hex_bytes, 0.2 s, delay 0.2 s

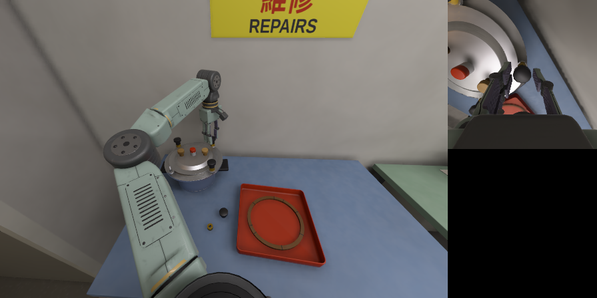R -55 380 582, 0 100 0, 64 0 76, 41. Base. Camera 562, 0 61 79, 100 0 0

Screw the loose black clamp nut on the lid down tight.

7FF80280A8038072ADA86800800800
